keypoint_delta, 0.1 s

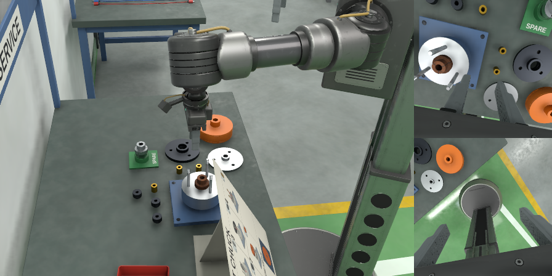R 235 547 1347, 0 100 0, 29 0 96, 110. L -9 801 1027, 0 100 0, -14 0 99, 40. Base. Camera 957, 2 61 79, 100 -3 0

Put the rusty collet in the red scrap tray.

L514498446502501500502500500 B500500500
